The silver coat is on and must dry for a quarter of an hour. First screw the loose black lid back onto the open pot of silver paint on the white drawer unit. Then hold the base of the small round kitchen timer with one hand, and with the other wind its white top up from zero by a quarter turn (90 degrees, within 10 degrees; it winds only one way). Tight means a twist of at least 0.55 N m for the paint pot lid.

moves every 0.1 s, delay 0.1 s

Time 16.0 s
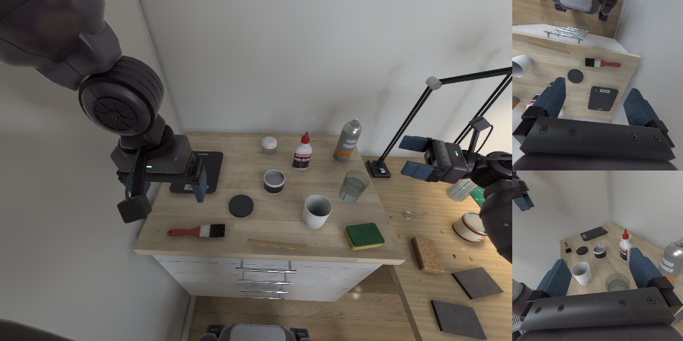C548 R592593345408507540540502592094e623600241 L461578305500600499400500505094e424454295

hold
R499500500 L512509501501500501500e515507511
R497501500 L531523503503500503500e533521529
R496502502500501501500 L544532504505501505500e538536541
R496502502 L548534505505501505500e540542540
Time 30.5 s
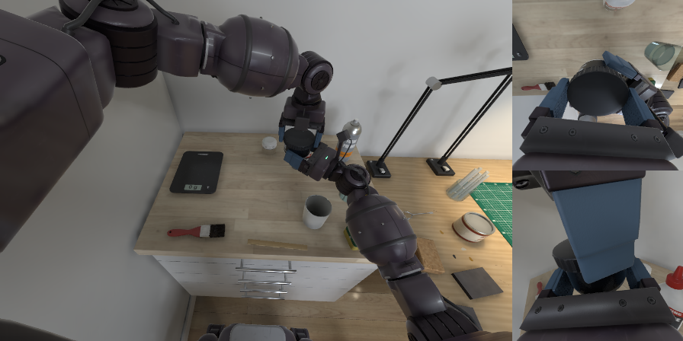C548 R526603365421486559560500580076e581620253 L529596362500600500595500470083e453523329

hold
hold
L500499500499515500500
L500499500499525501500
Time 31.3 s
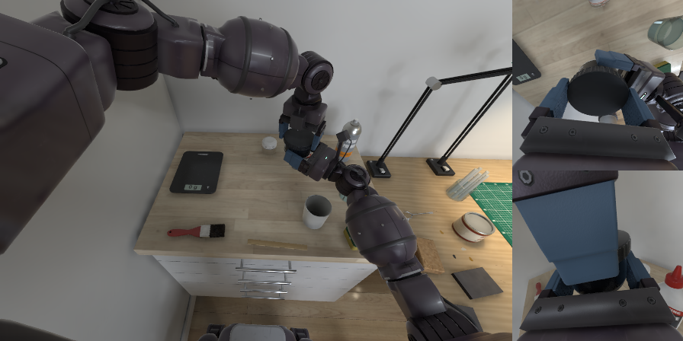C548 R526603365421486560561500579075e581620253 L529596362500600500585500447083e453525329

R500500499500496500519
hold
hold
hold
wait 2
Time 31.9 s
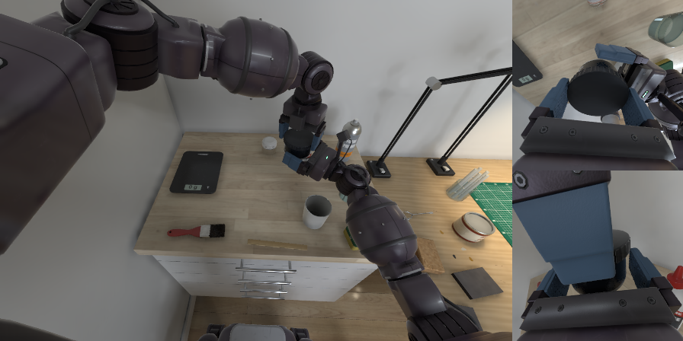C548 R526603364420486559559500581094e582620253 L529596362500600500583500444083e453525329

R509501493
R527504481
R539506474 L498505501
R539506474e516502471 L495516503
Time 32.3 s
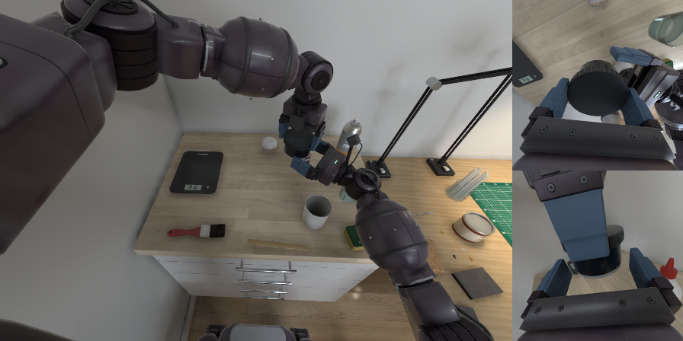C548 R533604359419486558558500581094e585620250 L529596362500600500583500444083e453525329

R530503482500499500500e512501480 L490530506e498515500
R518500491499499499500e510499491 L486541509e498522500
R510498497499499499500e508497498 L485548510e498529499
R508498499 L484550510e498532498
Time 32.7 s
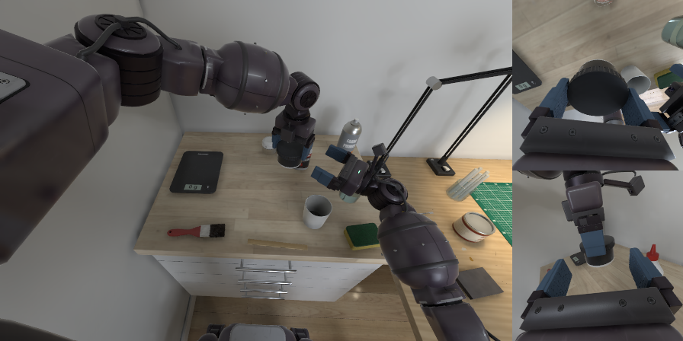C548 R545605352419488557557500582094e591620241 L524610365500600500583500444083e452531329

R508498499499499499500 L484550509e500532497
R507498499 L485550509e502533495
R506498499500499500500 L488549508e506534493
R504499499500499500500 L492547506500502500500e508533490
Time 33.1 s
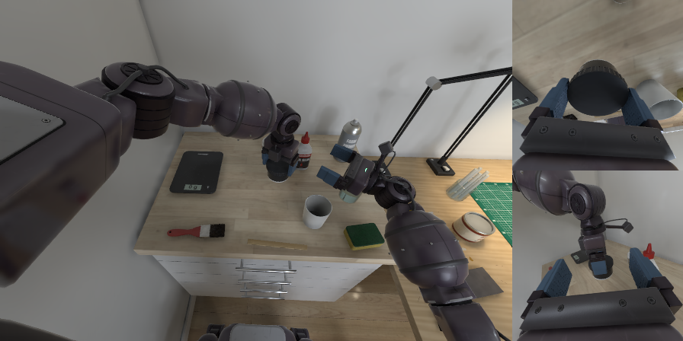C548 R548604352418489556556501583094e594619241 L518632369500600500583500444083e452545328

R502499500 L495539503501503500500e511528492
R501499500 L498528501
L500515501500501500500
L500506500500501500500
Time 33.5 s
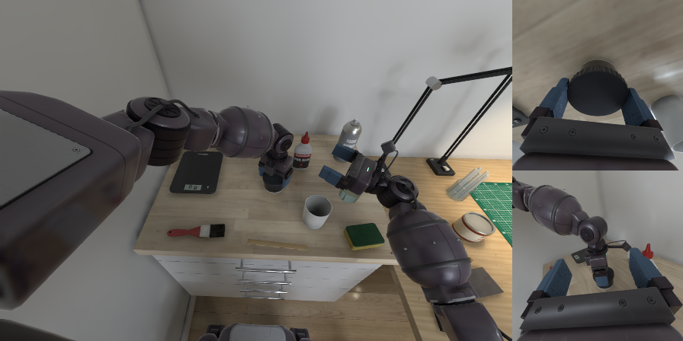C548 R549604352418489555556501583094e595619241 L516647370500600500581500442083e456558324

hold
hold
hold
L500503499500500500510
hold
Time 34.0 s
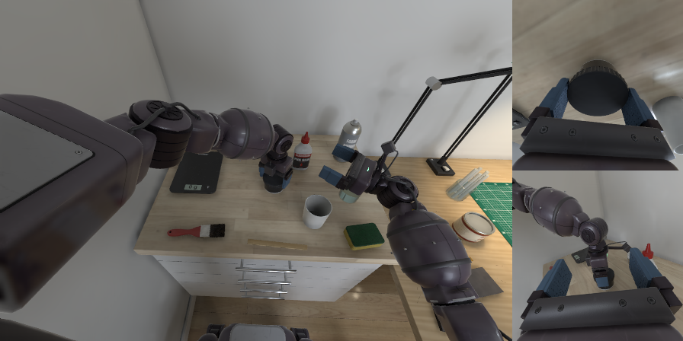C548 R549604352418489555556501583094e595619241 L516647370500600500581500441083e456559324

hold
L500501500
L500493500
L500484500
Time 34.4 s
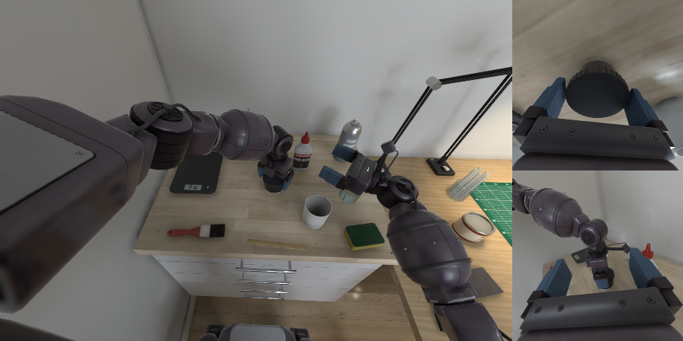C548 R549604352418489555556501583094e595619241 L516648370500600500581500441093e457559323

L499474501
L500466500
L500470500
L500485499e497487504
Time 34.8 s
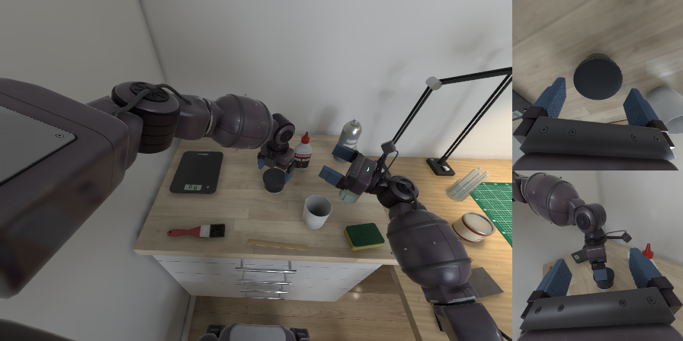C548 R549604352418489555556501583094e595619241 L516636370500600500581500441093e452552326

hold
L500500501
R500500500
hold
hold
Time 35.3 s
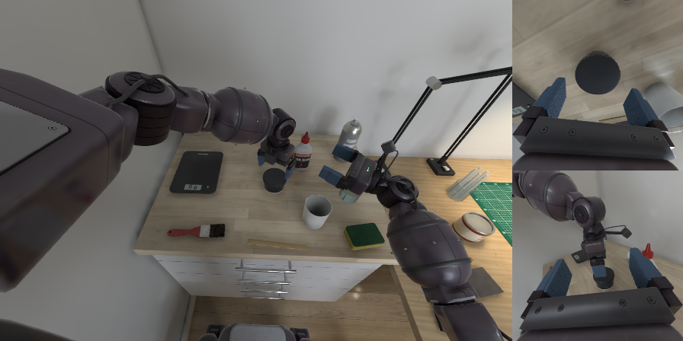C548 R549604352418489555556500583094e595619241 L516634370500600500581500441093e451549327

Re503504501 L500500500e499501501
R500499500e505507502 L500499500e497503502
Re506510502 Le496504502
Re506511503 Le496503503
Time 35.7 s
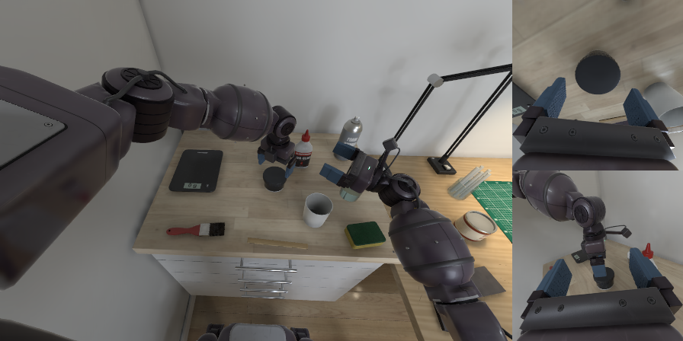C548 R549601352418489555556500583094e596618241 L516631370500600500581500441093e451547328

Re507512503 Le496504503
R500499500e508513504 Le494505504
Re509515505 L500499500e493506505
Re510516506 L500499500e493506506
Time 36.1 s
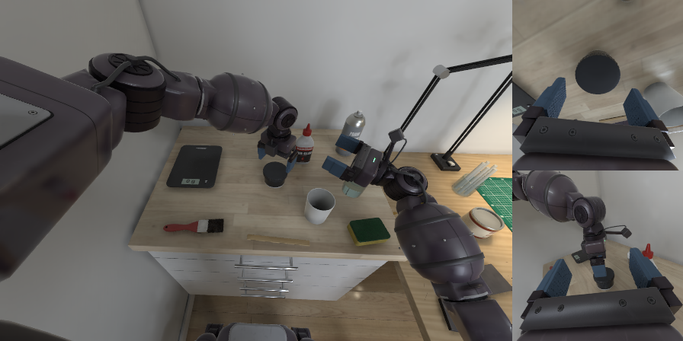C548 R549594351418489555556500583094e599616242 L516624370500600500581500441093e449541329

R500499500e511516506 Le493505507
Re511516507 L500499500e493506507
Re511515508 Le492507508
Re511515508 Le492507508
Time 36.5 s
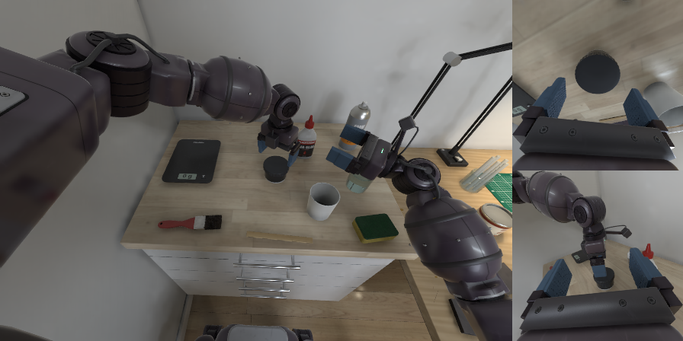C548 R548584349418489556556501583094e603613242 L516615367500600500581500441093e445534329

Re512515508 Le492507509
R500499500e512515509 Le492507510
Re512514509 L500500500e493507510
R500500500e510512508 L500500500e494507509
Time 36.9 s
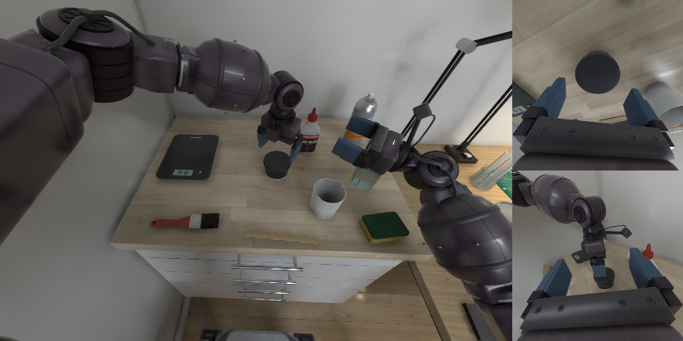C548 R548575344418489556556501583094e608610241 L516605363500600500581500441093e442528328

Re508509507 L500500500e495506508
R499501499e506508505 L500501500e496505506
Re505506504 L500502500e497504505
Le498504504
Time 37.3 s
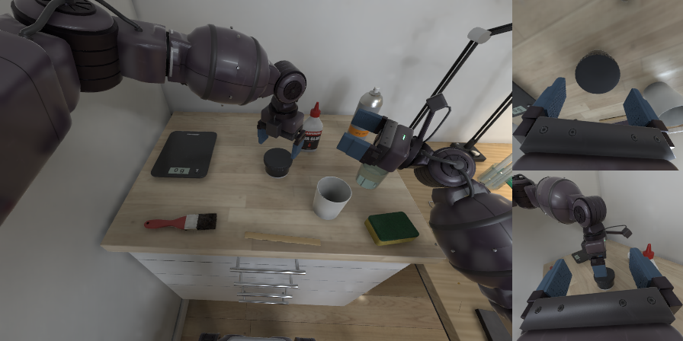C548 R548569340418489556556501583094e612608240 L515599359500600500581500441093e439524328

hold
hold
hold
R500502500
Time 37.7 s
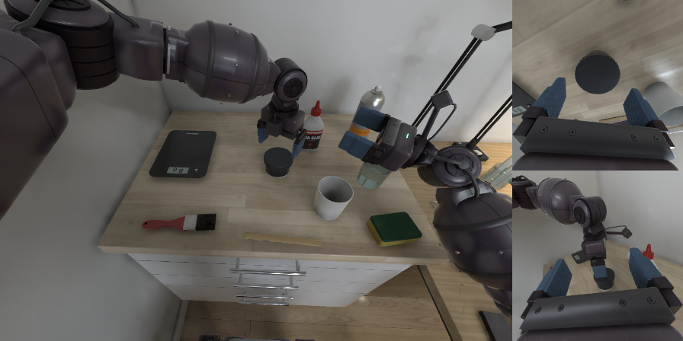C548 R548567340418489556556500583094e613608240 L515598358500600500581500441093e439524328

hold
hold
R500495500499500500500 L498500514506496500500
R501486501497502499500 L496498536515491501500
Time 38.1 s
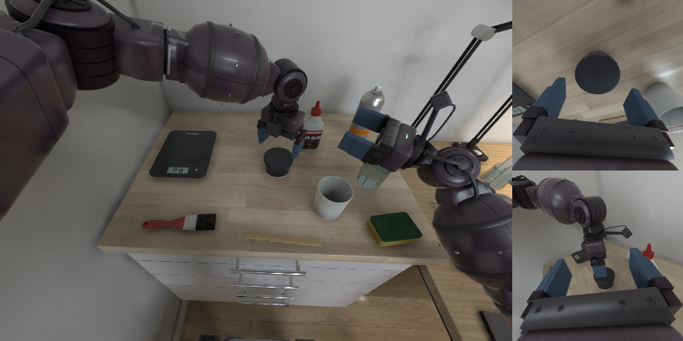C548 R548567340418489556556501583094e613608240 L515598359500600501581500441093e439524328

R501479502496503499500 L495496551521487500500
R501478502496503500500 L495495554523486498500e509494500
R501480502496503500500 L495495555522485496500e509497499
R501483502497503499500 L496494555520485493500e509503500
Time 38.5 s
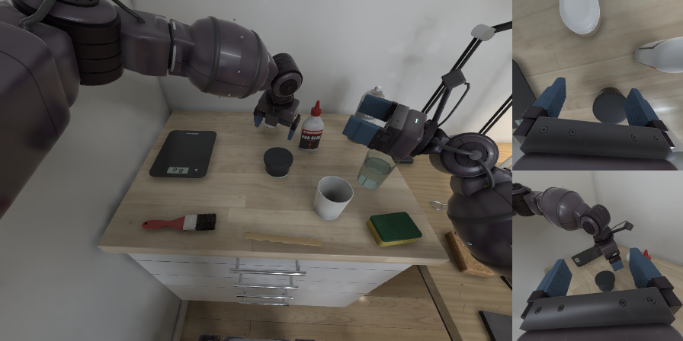C548 R548559340420493559559505580094e619602243 L513596380499595530591514460093e441522328

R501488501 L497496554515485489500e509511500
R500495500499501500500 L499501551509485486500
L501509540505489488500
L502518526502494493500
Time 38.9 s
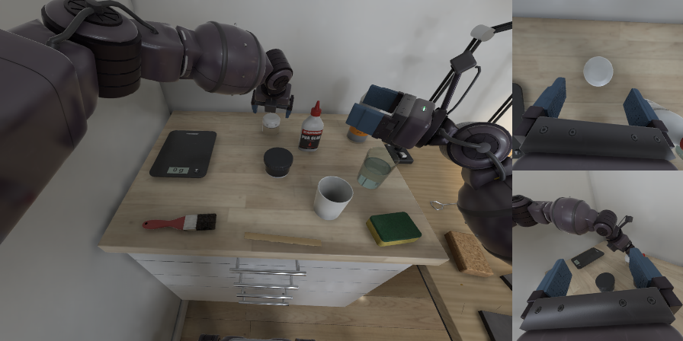C548 R549555341421495562561507579094e623597246 L513596402505588547599504483093e446527328

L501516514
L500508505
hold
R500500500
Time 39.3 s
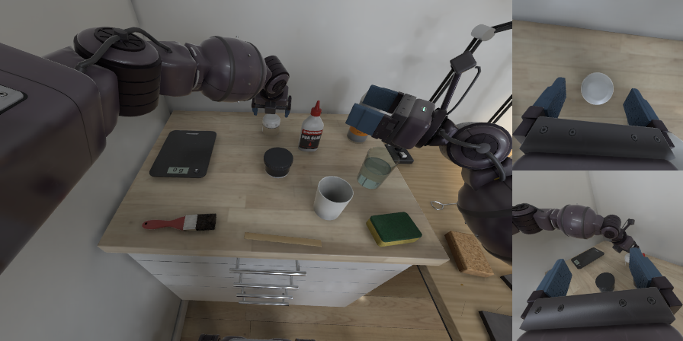C548 R549555341421495562561507579094e623597246 L513601407507588548599500486093e451534327

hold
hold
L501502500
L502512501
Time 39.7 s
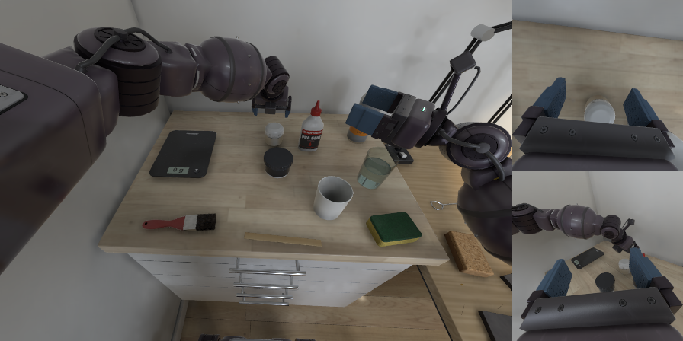C548 R549555341421495562561507579094e623598246 L513601407507587548599500486093e451534327

L503523502
L503524503
L502515505
L501507504
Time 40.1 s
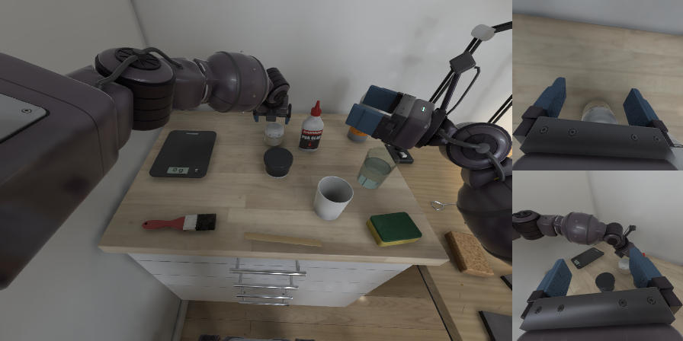C548 R549555341421495562561507579094e623598246 L514609408506588548599500486093e454540326

hold
hold
L500500499500500500460
L500500499500500500460
L500500500500500500460
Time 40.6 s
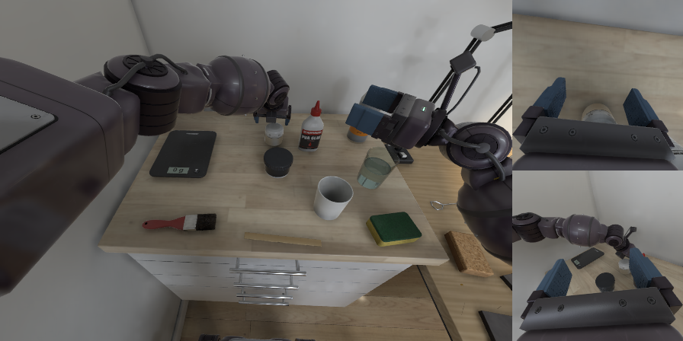C548 R549555341421495562561507579094e623598246 L514610409507587548599500486093e456542326

L500500500500500500460
L500500500500500500460
L500500500500500500460
L500500500500500500460
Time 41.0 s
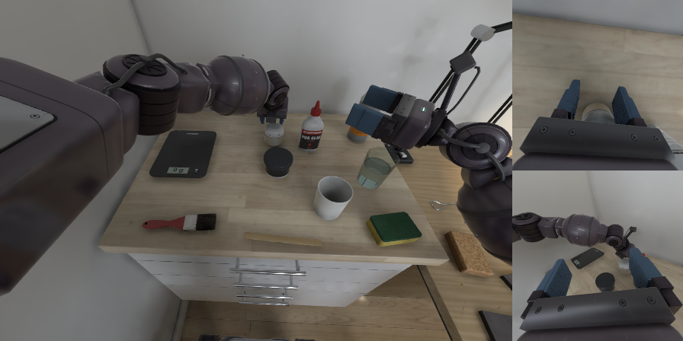C548 R549555341421495562561507579094e623598246 L514610409507587548599500486053e456542326

L501500500500500500460
L500500500500500500460
L500500500500500500472
hold
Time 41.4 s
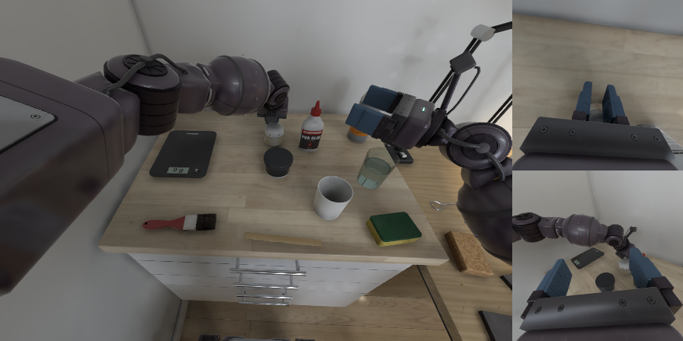C548 R549555341421495562561507579094e623598246 L514610409507587548599500486014e456542326

hold
hold
hold
L501482493500500500540
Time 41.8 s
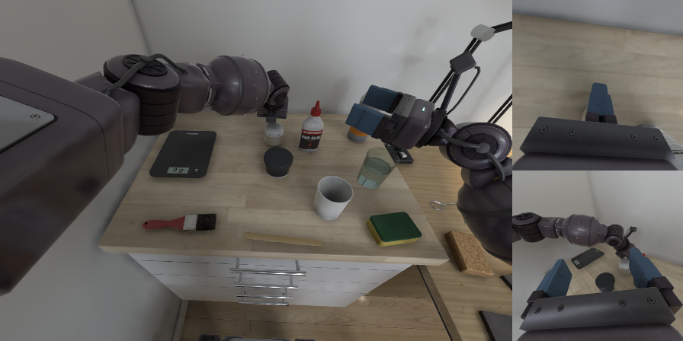C548 R549555341421495562561507579094e623598246 L514610409506587548599500486000e456542326

L502466484500500500540e478466507
L502467476500500500540
L503484471500500500540
L502495481500500500540
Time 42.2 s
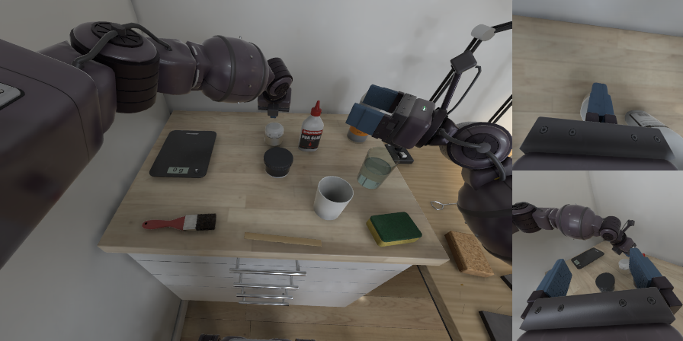C548 R549554341421495562561506579094e623597246 L515600403507587548599500486000e449531328

L500499493500500500540
L500500499499500500540
L500500500499500500540
L500500501500500500540
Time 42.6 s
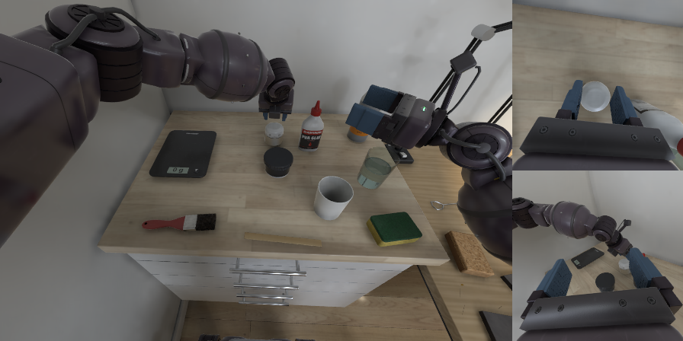C548 R549555341421495562561507579094e623597246 L516598397507587548599500486053e446528328

hold
L500500500
hold
L500507498
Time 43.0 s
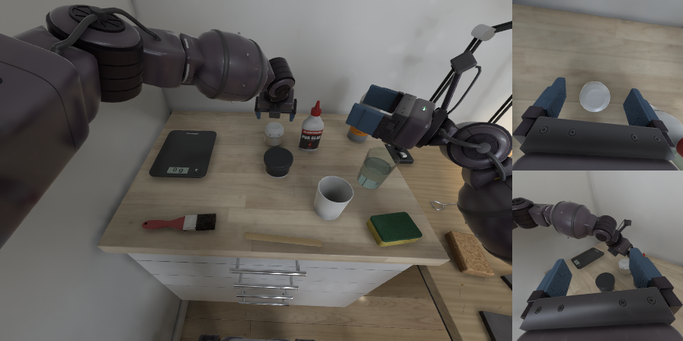C548 R549555341421495562561507579094e623597246 L516598398507587548599500486093e446528328

L499521494
L499530494
L500525501
L501515506
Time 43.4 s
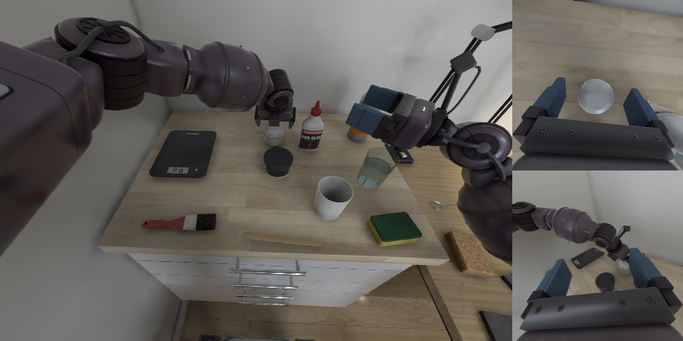C548 R549555341421495562561507579094e623597246 L515606396507587548599500486093e446533328

hold
hold
L500499500500500500460
R500500500 L500500500500500500460
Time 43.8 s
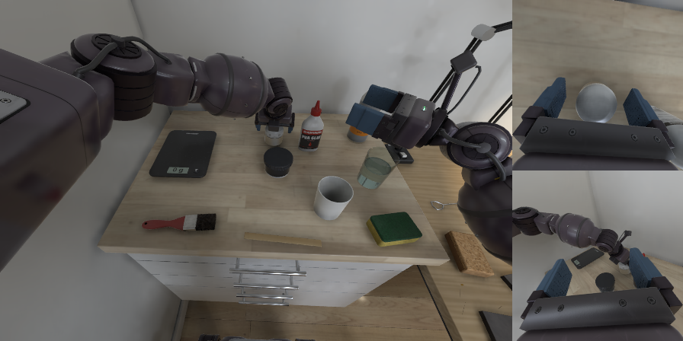C548 R549554341421495562561507579094e623597246 L516610397507587548599500486093e448536327

L500500500500500500460
L500500500500500500460
L500500500500500500460
L500500500500500500460
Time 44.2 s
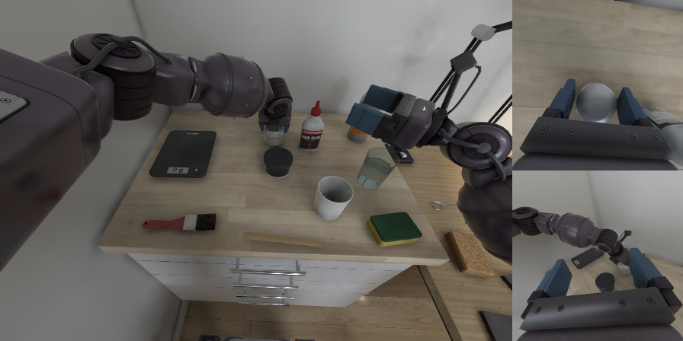C548 R549554341421495562561507579094e623597246 L516610397507587548599500486061e448536327

L500500500500500500490
L500500500500500500490
L500500500500500500490
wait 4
R499498506501500500500 L500486499e498487501
R498496513502500501500 L501471496500499500500
R498495514502500501500 L505457491500496500500
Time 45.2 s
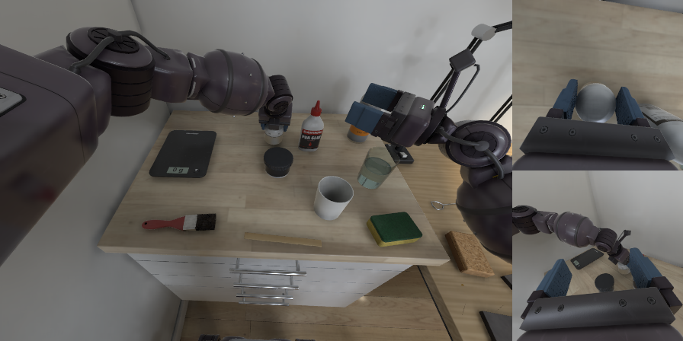C548 R548554342421494561561506579094e623597247 L516606397507587548599500486060e447534327

R499496510502500501500 L510455482499493500500
R500497506502500500500 L514452477498490500500
R500499503502500500500 L516455472498488500500e508467497
R500500501502500500500 L517457471499487500500e511467495
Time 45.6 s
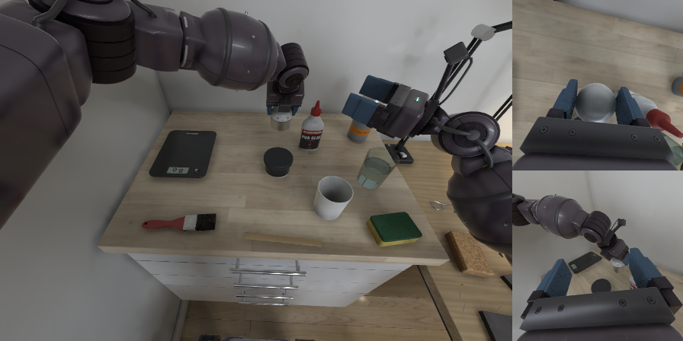C548 R548552346421492561561504579094e621598251 L520587389501588547600500498060e446521328

R501500500502501501500 L517457470499487500500e512468494
R501499500 L517457470499487500500
R500499500501500501500 L517457470500487500500
R500499501502500500500 L518457471500487500500
